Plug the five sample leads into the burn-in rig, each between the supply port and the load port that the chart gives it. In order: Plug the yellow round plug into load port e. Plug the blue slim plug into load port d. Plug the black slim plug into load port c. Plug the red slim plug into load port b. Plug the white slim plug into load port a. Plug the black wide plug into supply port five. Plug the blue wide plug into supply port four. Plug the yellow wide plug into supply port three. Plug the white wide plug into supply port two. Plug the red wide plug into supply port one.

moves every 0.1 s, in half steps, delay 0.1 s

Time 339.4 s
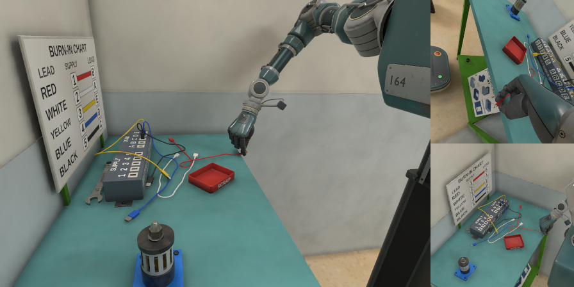C523 R533590451506599513440514421000t509541623i523551625m506545563r490543556l478541551e590476486

hold
hold
Rt507511496i496488494m500500501r499500501
Rt506501499i495497497m500499505r500498503l500500503
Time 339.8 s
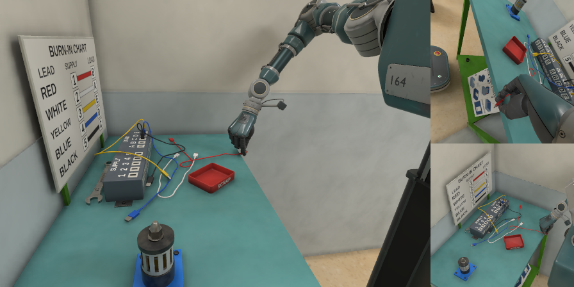C523 R533590451506599513440514421000t509541623i523551625m506545563r490543556l478541551e590476486

Rt506489501i495509500m500501507r500499505l501498507
Rt507487502i498515501m500499509r500498505l500499505
Rt505488501i497516501m500499507
Ri497517501r500500502l500500502
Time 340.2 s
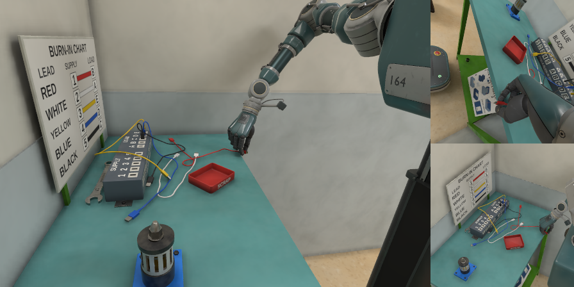C523 R533590451506599513440514421005t514530624i517556624m507544571r490541561l478540557e590476486

Rt500498500i496517502r500500502
Ri496517502r500500502
Ri496517503r500500502l500500501
Rt500501500i497518503r500500502
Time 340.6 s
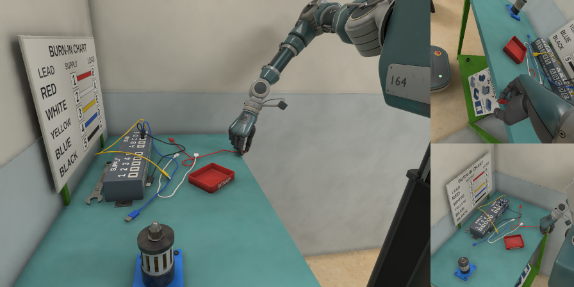C523 R534590451506599513440514421012t515526624i516561623m507544574r490541564l478540558e590476486

Ri496519503
Ri496520503l501499501
R494498492i496521503
R494494492i496522503
R495484493i497522502
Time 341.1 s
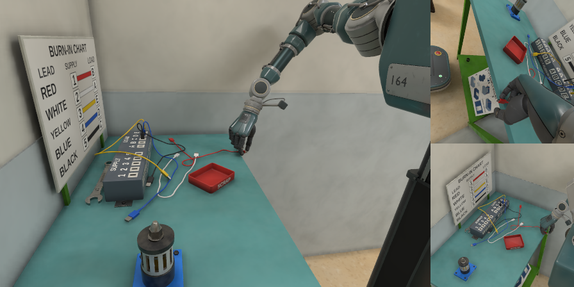C523 R534590451506599513440514421012t515526624i515564624m507544574r490541566l479539560e591476485

R495474493498498499500
R495468496498492496500i500498500
R494472498496484492500i502486500
R491480498493476489500i502484499
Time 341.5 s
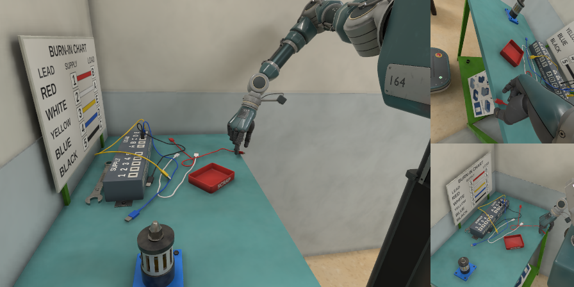C523 R532585450506599513442514420022t515526624i512584626m507544574r490541566l479539560e593474485

R488484495491470489500i502489499
R487484497489470488500
R487484497490470487500
R488486495490468487500
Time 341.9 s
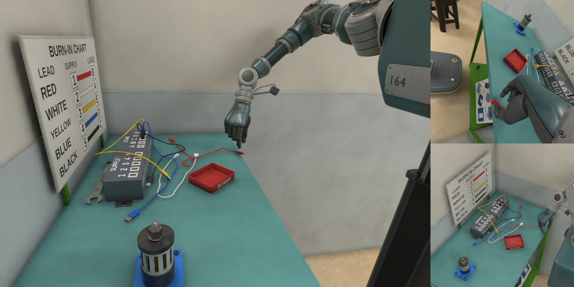C523 R530581450512599508460513409014t515526624i515568626m507543574r490541566l479539560e591478486

R488486495490468487500
R488486495490468487500
R487486497490470487500
R488486495490470487500
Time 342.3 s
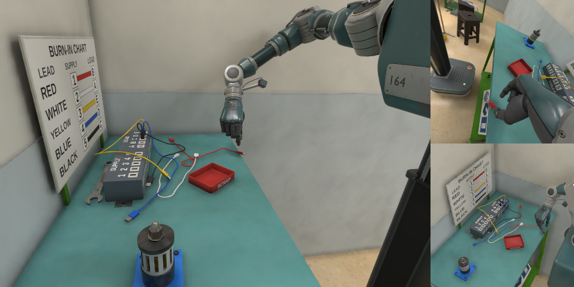C523 R528578450520598505483508402014t515526624i515568626m507543574r490541566l479539560e584483486

R490486497490470487500
R493488496492474488500
R494492498494480492500
R497494497497488495500
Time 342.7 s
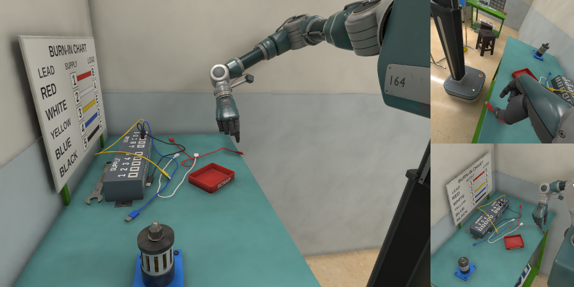C523 R526575450528596503504502400014t515526624i515568626m507543574r490541566l479539560e576489485

R500498497500494497500
R501498498
hold
hold
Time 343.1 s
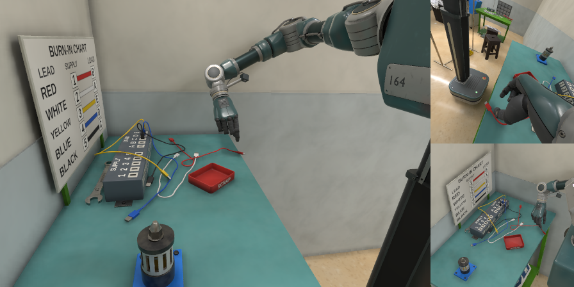C523 R525575450530595503511500401014t515526624i515568626m507543574r490541566l479539560e574491484

hold
hold
R504500498
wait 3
Rt500499500i500501500
Rt500491502i499511502
Rt500477502i499525501
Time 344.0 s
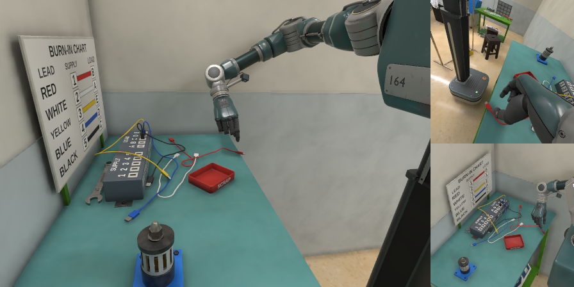C523 R525575450530595503510500401015t515526624i515569626m507543574r490541566l479539560e574491484

Rt500468499i500530499
Rt500471497i501526496
hold
Rt500492498
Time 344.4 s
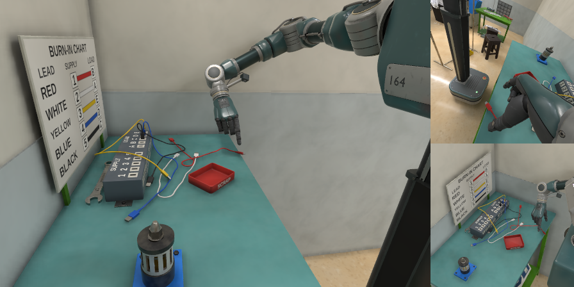C523 R525575450530595503510500401066t515492624i515602625m507543574r490541566l479539560e574491484

hold
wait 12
R504504498502506501500t500503501i500491502
R506510499500510503500t500508501i500485502
R507514501500512503500t500511501i500483496
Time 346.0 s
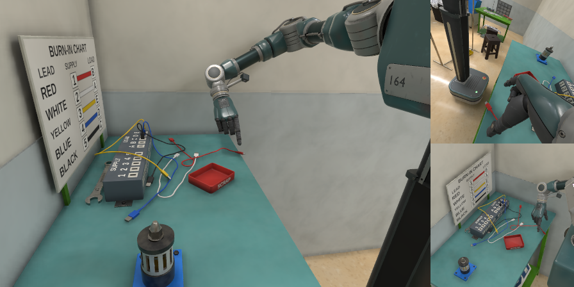C523 R525575450530595503509501400070t515488623i515604624m507543574r490541566l479539560e574491485

R509514502500512503500t500512501i500488492
R507512501500514503500t500510497i500489485
R506512499500514503500t500510491i501489487
R506512499500512503500t500512484i501490491
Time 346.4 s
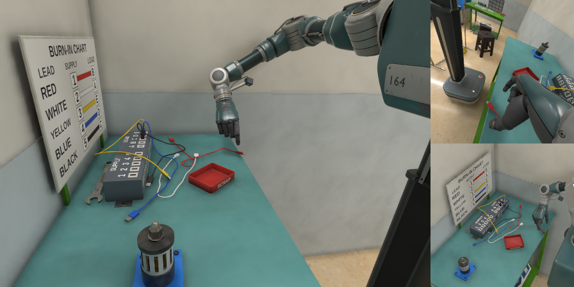C523 R526578450529596500500501400045t515503624i515583616m507543574r490541566l479539560e576489485

R507514501500512503500t500510485i501490497
R507514501502512504500t501511490i501494499
R507512501502512504500t502511496i501495500
R507512501500512503500t502510499i501496500
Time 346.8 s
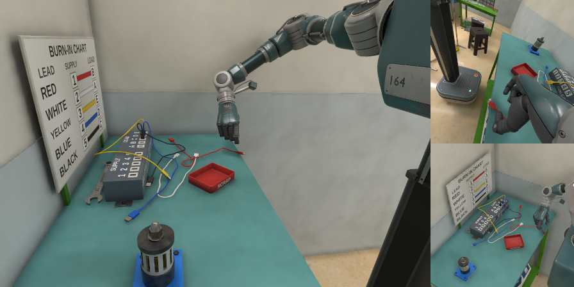C523 R527582450527596498491501400025t516517608i517570608m507543574r490541566l479539560e578488485

R507512501500512503500t500499500i500498500
R506514499500514503500t499500499i500496498m500500498r500500499l500500498
R506512499499514504500t500499500i500499500m500500501r500500501l500501500
R507512501500512503500t501503500m500500501l500500501
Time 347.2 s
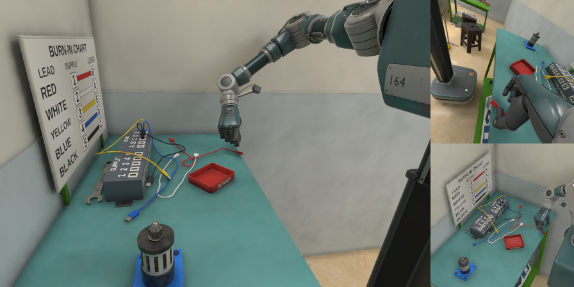C523 R528585451524597496480501402017t516523606i518566607m507544573r490541565l479539559e580487486

R507514501502512504500t501504500l500500501
R507514498500512503500t500501500i500499500
R507512498500512503500t500504498i501495498m500500498r500500498l500500498
R507512501500512503500t499500500i500499500m499500500r500500499l500500499
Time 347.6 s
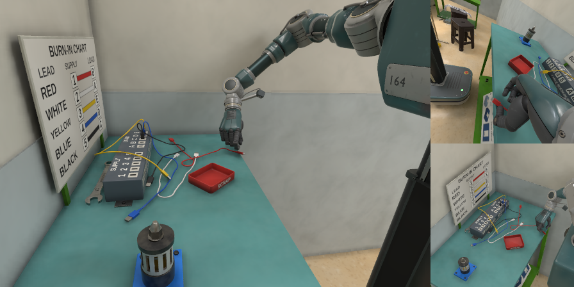C523 R529588451522597494473500404013t517526606i518566608m507543574r490541566l479539560e581486486

R507512501500512503500t500504499i500497499m500500499r500500499
R504508501500508503500t500501501i499503501m500500501r500500501l500500501
hold
hold
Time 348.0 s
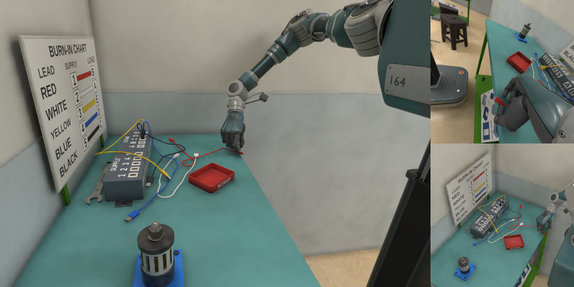C523 R530590451520598493465500406010t517529606i518564607m506543574r490540566l478539559e582485486

R503498497
hold
R501502496
R501508493
R501510490
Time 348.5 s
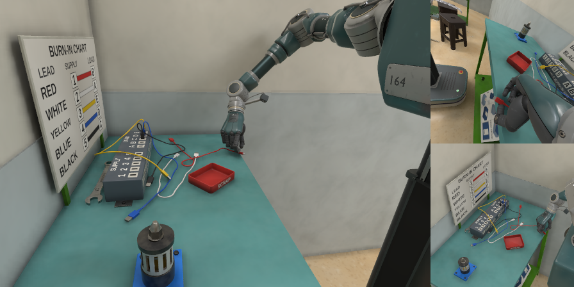C523 R530590451520598493465500406011t517529606i517566608m506543574r490541566l478539560e581485486

R501510493
R501510498
R501510498
R501510498
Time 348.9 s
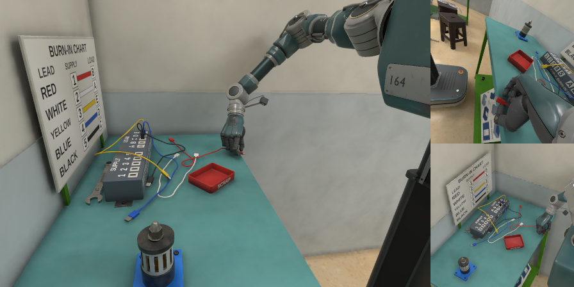C523 R530593450520598493465500406011t517529606i517566608m506543574r490541566l478539560e580487486

R501510498
R501510498
R501510498
R501498498t500499501
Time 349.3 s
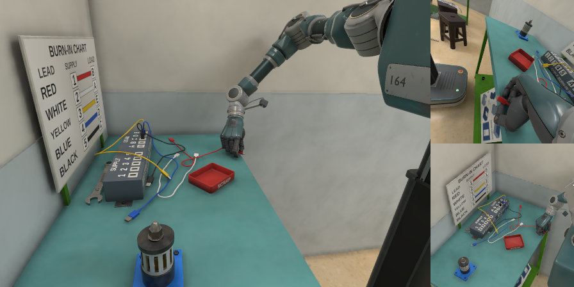C523 R530595450519598492465500406011t518529606i517566607m506543574r490541566l478539560e579488485

Ri500500501
hold
hold
hold
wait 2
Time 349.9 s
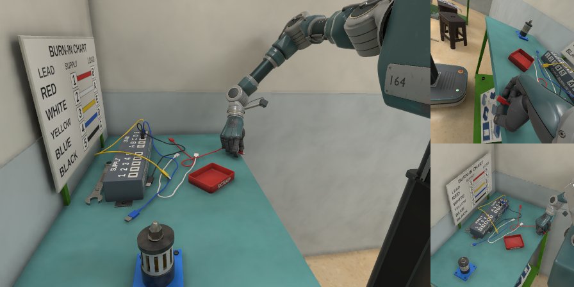C523 R530594450520598492465500406012t517528607i518566608m506543574r490541566l478539560e579488486

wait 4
R503500497t500505500i500495500
hold
Rt500501500i501495500
Rt500498499i501495500
Ri501495500
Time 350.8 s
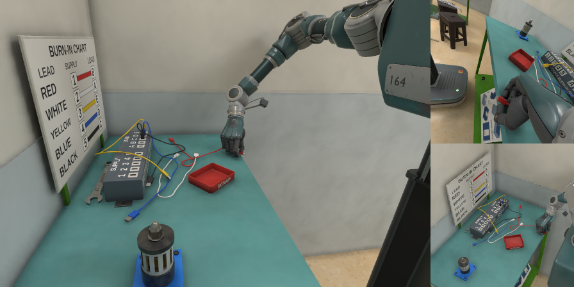C523 R530594450520598492465500406006t518531607i518561608m506543574r490541566l478539560e579488486

Ri500495500
Ri500495500
Ri500495500
Ri501495500
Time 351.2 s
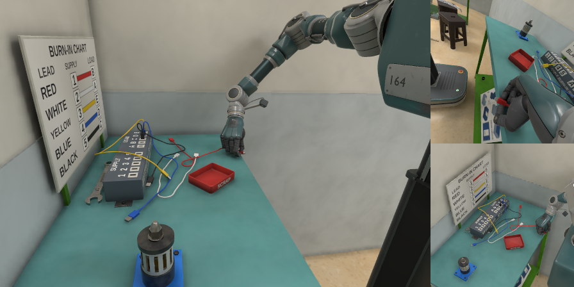C523 R530594450520598492465500406006t518528606i519555608m506543574r490541566l478539560e579488486

Rt500503499i500498499r500500499
Rt500506499i501497498m500500497r500500497l501500497
hold
Rm500500497r500500497
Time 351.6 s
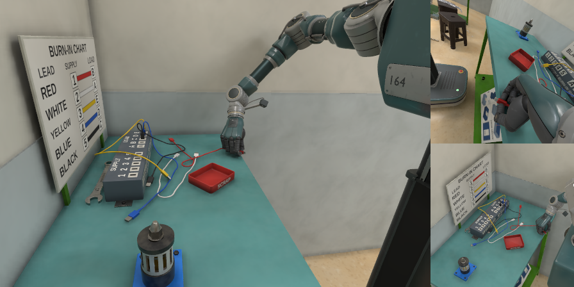C523 R530595450520598493465500406000t518532606i520551607m506543572r490540564l479539557e579488486

Ri500498499m500500497r500500497l501500497
Rm500500497
Rm500500497r500500497
Rt499502498m500500497r500500497l500501498
